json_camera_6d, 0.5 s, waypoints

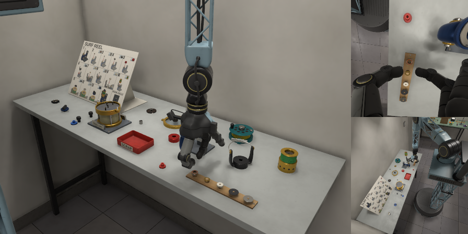R 64 139 976, 0 90 44, 56 -36 75, 27, tips 0 -27 158, 30 125 156, 0 24 160, -30 125 157. Base. Camera 619, 0 -90 -44
{"arm": {"position": [0.064, 0.139, 0.976], "rotation": [-0.831, -0.244, 0.500, 0.556, -0.362, 0.748], "gripper": 0.027, "thumb": [0.000, -0.027, 0.158], "index": [0.030, 0.125, 0.156], "middle": [0.000, 0.024, 0.160], "ring": [-0.030, 0.125, 0.157]}, "base": [0.000, 0.000, 0.000]}

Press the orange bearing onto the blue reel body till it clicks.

{"arm": {"position": [0.064, 0.179, 0.997], "rotation": [-0.832, -0.242, 0.499, 0.555, -0.364, 0.748], "gripper": 0.026, "thumb": [0.000, -0.026, 0.158], "index": [0.030, 0.126, 0.156], "middle": [0.000, 0.024, 0.160], "ring": [-0.030, 0.126, 0.156]}, "base": [0.000, 0.000, 0.000]}
